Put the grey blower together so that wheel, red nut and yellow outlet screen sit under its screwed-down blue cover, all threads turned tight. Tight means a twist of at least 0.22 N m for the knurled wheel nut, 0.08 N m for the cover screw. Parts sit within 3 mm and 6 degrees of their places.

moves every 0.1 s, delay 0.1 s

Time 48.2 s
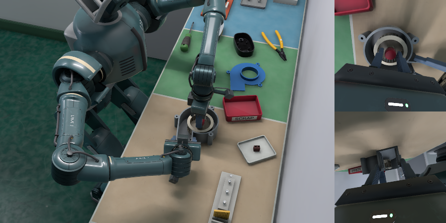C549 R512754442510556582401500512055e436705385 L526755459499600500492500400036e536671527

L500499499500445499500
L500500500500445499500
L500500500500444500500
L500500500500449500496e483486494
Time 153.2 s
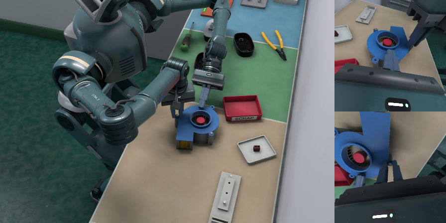C549 R507750464501600500404501472014e469684400 L527750471472544415405500532000e552717591

R500501499500444501500
R501500500500445500500
R501500500500444500500e501507498
R500501500500444501500
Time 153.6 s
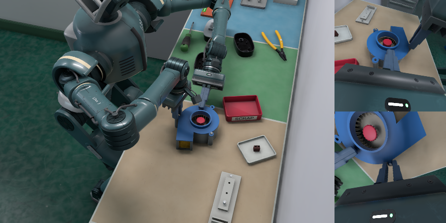C549 R507750464500600500465501406014e470688399 L527750471472544415405500532000e552717591

R500501500500444501500
R500501500500444500500e501506499
R501500500500445500500
R501500500500449500494
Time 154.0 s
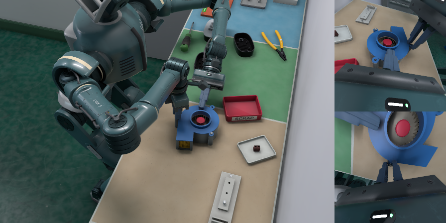C549 R506750464500600500537500407014e470691398 L527750471472544415405500532000e552717591

R500501499500468500500
R500501499500494500500
R500501500500521501497e500495501
R500501500500542501500
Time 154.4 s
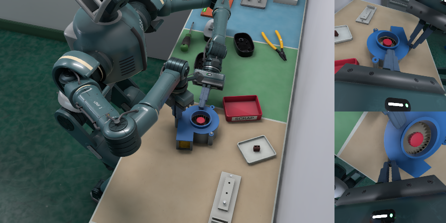C549 R507750464500600501558501419008e471692398 L527750471472544415405500532000e552717591

R500501500500550500497
R500501500500552500500e498493500
R500501500500552500500
R500501500500552500500
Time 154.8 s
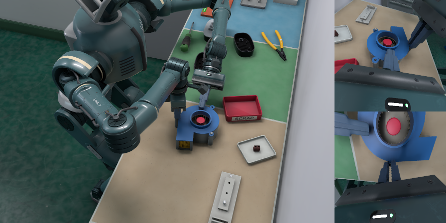C549 R507750464500600501495501400008e470690398 L527750471472544415405500532000e552717591

R500501500500552500500e499492502
R500501500500552500500
R500501500500552500500
R500501500500552500500e499491503
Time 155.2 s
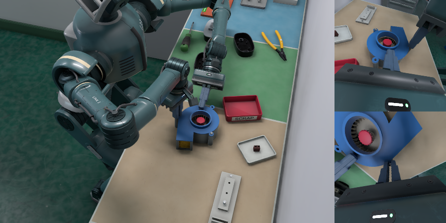C549 R507750464500600501426501432008e470687399 L527750471472544415405500532000e552717591

R500501500500552500500
R500501500500551500500
R500501500500551500500
R500501500500552500500e499490504
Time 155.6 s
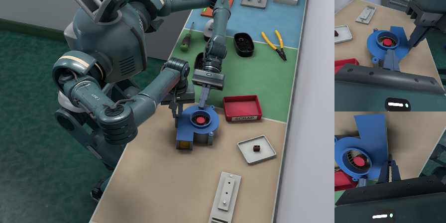C549 R507750464500600501400500504008e469683400 L527750471472544415405500532000e552717591

R500501500500551500500
R500501500500552500500
R500501500500552500500e499489505
R500501500500552500500
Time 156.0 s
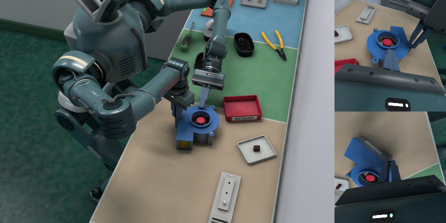C549 R506750464500600501431499572008e468680401 L527750471472544415405500532000e552717591

R500501500499552500500
R500501500500552500500
R500501500500552500500e498488506
R500501500500552500500
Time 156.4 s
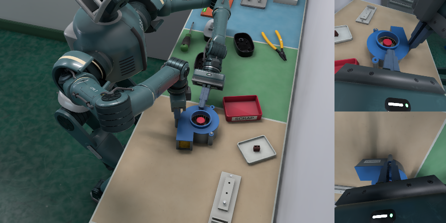C549 R506750464500600501502499600008e468675403 L527750471472544415405500532000e552717591

R501501500500552500500
R500501500500552500500
R500501500500551500500e499486509
R500501499500552500500
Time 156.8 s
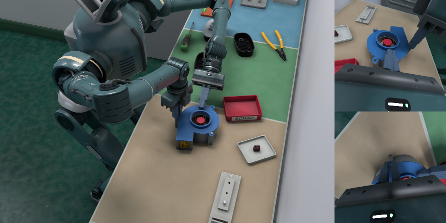C549 R506750464500600501572499570008e467670405 L527750471472544415405500532000e552717591

R500501499500552500500
R500501499500552500500
R500501500500551500500
R500501500500548500500e498485512
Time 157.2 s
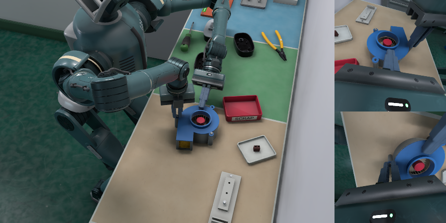C549 R507750464500600501600500499008e466664409 L527750471472544415405500532000e552717591

R500501499500531500500
hold
hold
hold
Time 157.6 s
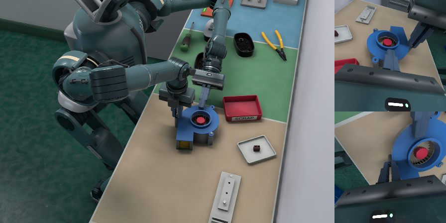C549 R507751464500600501593500463008e465660412 L527750471472544415405500532000e552717591

R500501499500499500506
R500501499500494500500
R500501499499475501500
R501500500500455501500
R501499501500446500500
